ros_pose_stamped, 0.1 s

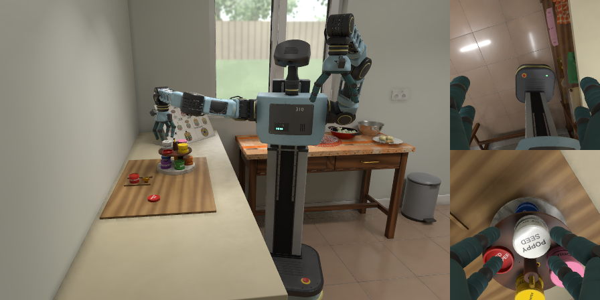R 50 -635 179, 0 0 -100, -92 40 0, 51, tips 19 -33 130, 19 34 131, -19 34 131, -19 -34 131. L 498 114 454, 0 0 -100, 0 -100 0, 112, tips 19 66 131, 19 -66 131, -19 -66 131, -19 66 131. Base. Camera 1590 -65 605, -94 -16 -30, -16 99 0
right_pose: {position: {x: 0.0495, y: -0.6348, z: 0.1790}, orientation: {x: 0.547, y: -0.837, z: 0.000, w: 0.002}}
right_gripper: {position: 0.0512}
right_thumb: {thumb_x: 0.0189, thumb_y: -0.0335, thumb_z: 0.1305}
right_index: {index_x: 0.0186, index_y: 0.0339, index_z: 0.1306}
right_middle: {middle_x: -0.0186, middle_y: 0.0340, middle_z: 0.1306}
right_ring: {ring_x: -0.0186, ring_y: -0.0338, ring_z: 0.1307}
left_pose: {position: {x: 0.4979, y: 0.1143, z: 0.4540}, orientation: {x: -1.000, y: 0.000, z: 0.001, w: 0.001}}
left_gripper: {position: 0.1117}
left_thumb: {thumb_x: 0.0186, thumb_y: 0.0661, thumb_z: 0.1310}
left_index: {index_x: 0.0186, index_y: -0.0661, index_z: 0.1310}
left_middle: {middle_x: -0.0186, middle_y: -0.0661, middle_z: 0.1310}
left_ring: {ring_x: -0.0186, ring_y: 0.0661, ring_z: 0.1310}
base: {forward: 0.0000, left: 0.0000, turn_left: 0.000}

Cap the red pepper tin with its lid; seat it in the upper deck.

right_pose: {position: {x: 0.1089, y: -0.6394, z: 0.1971}, orientation: {x: 0.441, y: -0.897, z: 0.000, w: 0.000}}
right_gripper: {position: 0.0508}
right_thumb: {thumb_x: 0.0189, thumb_y: -0.0338, thumb_z: 0.1305}
right_index: {index_x: 0.0186, index_y: 0.0337, index_z: 0.1306}
right_middle: {middle_x: -0.0186, middle_y: 0.0338, middle_z: 0.1307}
right_ring: {ring_x: -0.0186, ring_y: -0.0336, ring_z: 0.1308}
left_pose: {position: {x: 0.4981, y: 0.1141, z: 0.4540}, orientation: {x: -1.000, y: 0.000, z: 0.001, w: 0.001}}
base: {forward: -0.0002, left: 0.0000, turn_left: 0.000}
